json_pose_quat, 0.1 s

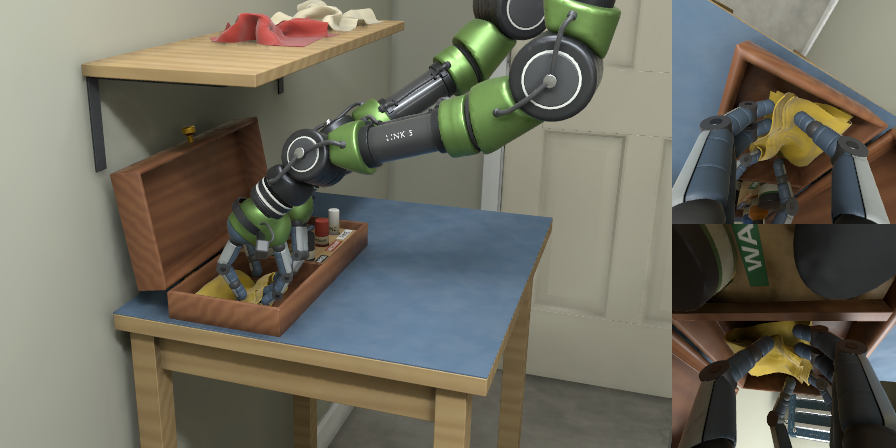R 590 109 38, 16 32 -93, -99 5 -16, 20, tips 0 -20 145, 12 18 147, -12 18 146. L 573 203 44, 15 -9 -98, 93 36 10, 21, tips 0 20 146, 12 -18 147, -12 -18 147. Base. Camera 92 1270 559, 30 -90 -33, -95 -31 0
{"right": {"position": [0.590, 0.109, 0.038], "rotation": [0.171, -0.687, 0.704, 0.057], "gripper": 0.020, "thumb": [0.000, -0.020, 0.145], "index": [0.012, 0.018, 0.147], "middle": [-0.012, 0.018, 0.146]}, "left": {"position": [0.573, 0.203, 0.044], "rotation": [0.087, 0.568, 0.819, 0.003], "gripper": 0.021, "thumb": [0.000, 0.020, 0.146], "index": [0.012, -0.018, 0.147], "middle": [-0.012, -0.018, 0.147]}, "base": [0.000, 0.000, 0.000]}

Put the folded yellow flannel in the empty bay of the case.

{"right": {"position": [0.569, 0.109, 0.050], "rotation": [0.162, -0.689, 0.703, 0.069], "gripper": 0.021, "thumb": [0.000, -0.020, 0.146]}, "left": {"position": [0.557, 0.204, 0.056], "rotation": [0.075, 0.567, 0.820, -0.006], "gripper": 0.020, "index": [0.012, -0.019, 0.147], "middle": [-0.012, -0.019, 0.147]}}
